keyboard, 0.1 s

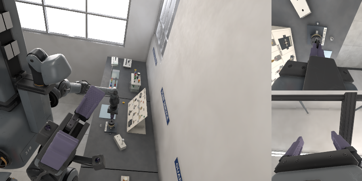R -47 208 185, 38 -92 -6, 20 2 98, 94. L -9 1222 1095, 0 100 0, -100 0 8, 4. Base. Camera 1398, 11 62 78, 99 -17 0

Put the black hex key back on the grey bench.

L> r5 q1 x4
